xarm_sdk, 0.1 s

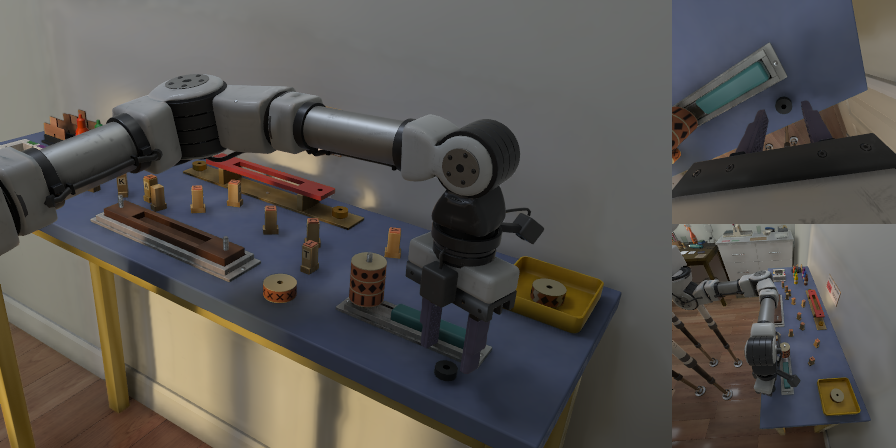R 665 -337 40, 0 -1 -100, -13 -99 1, 47. Camera 135 -619 475, 68 59 -44, 67 -74 5
arm.set_servo_cartesian([665.1, -337.4, 40.2, 179.5, -0.3, -7.6])
arm.set_gripper_position(367)

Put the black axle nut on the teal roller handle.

arm.set_servo_cartesian([665.1, -337.4, 32.2, 179.4, -0.4, -7.6])
